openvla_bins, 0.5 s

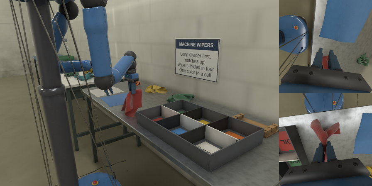R -46 -9 1309, 6 95 30, -58 -21 78, 13. L -209 1 1418, 34 83 44, 78 -51 36, 22. Base. Camera 512, -5 -96 -29

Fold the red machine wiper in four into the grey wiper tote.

135 114 123 128 73 99 27 128 128 128 128 128 128 59 128 128 128
